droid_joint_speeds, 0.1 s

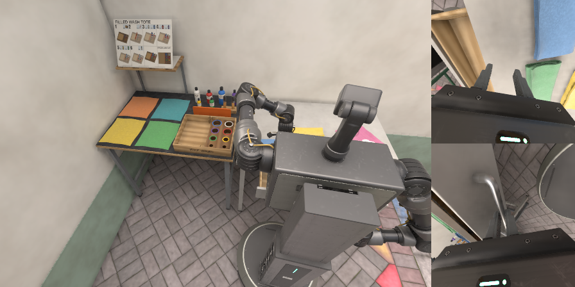R joints -7 40 -96 124 67 -36 -71, 193 -150 700, 60 31 -74, -77 -5 -64, 12. L joints 92 15 -115 111 -60 -4 76, 431 81 855, -4 -12 -99, 95 -31 0, 46. Torso joints 745. Base. Camera -435 239 1855, 64 20 -74, 23 -97 -6

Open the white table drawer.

[-0.03, 0.00, -0.01, -0.02, 0.01, 0.03, 0.00, 1.00, 0.00, 0.00, 0.00, 0.00, 0.00, 0.00, 0.00, 0.58, 0.000, 0.000, 0.000, 0.00]
